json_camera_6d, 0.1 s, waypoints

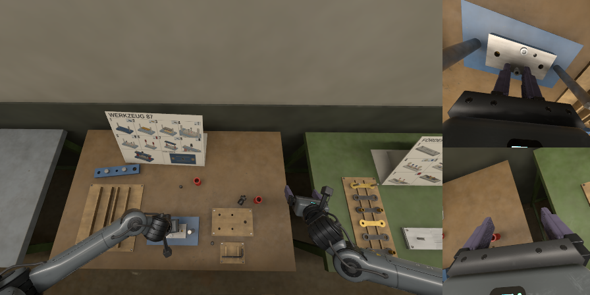R 301 169 701, 10 -30 95, 99 14 -6, 94. L -217 346 817, 0 36 93, -99 10 -4, 25. Base. Head 0 69. Camera 950, 0 -36 -93
{"right": {"position": [0.301, 0.169, 0.701], "rotation": [0.113, -0.944, -0.309, 0.989, 0.138, -0.058], "gripper": 0.094}, "left": {"position": [-0.217, 0.346, 0.817], "rotation": [0.105, 0.927, -0.359, -0.994, 0.098, -0.037], "gripper": 0.025}, "base": [0.000, 0.000, 0.000], "head": [-0.001, 1.202]}

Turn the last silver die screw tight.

{"right": {"position": [0.301, 0.169, 0.702], "rotation": [0.113, -0.944, -0.309, 0.989, 0.138, -0.057], "gripper": 0.094}, "left": {"position": [-0.218, 0.347, 0.817], "rotation": [0.098, 0.928, -0.359, -0.995, 0.092, -0.035], "gripper": 0.000}, "base": [0.000, 0.000, 0.000], "head": [-0.002, 1.202]}
